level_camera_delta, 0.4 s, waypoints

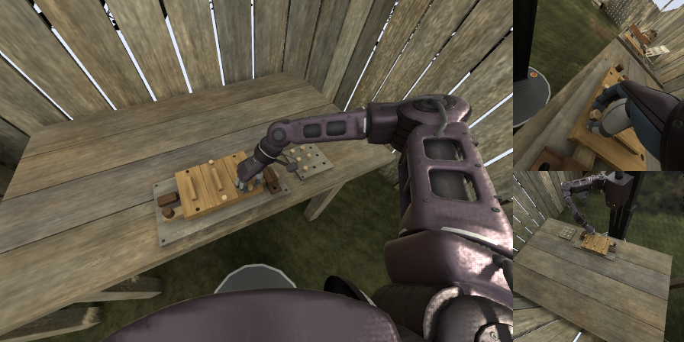R -19 468 272, 0 100 0, -91 0 -41, 23, tips 13 22 104, 20 57 105, 6 57 105, -8 34 53, -18 33 47. Base. Camera 536, 0 82 58, 100 0 0

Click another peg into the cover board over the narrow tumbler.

R497477500500500500490t500505500i500494500m499495500r500500503l500500503 B500500500
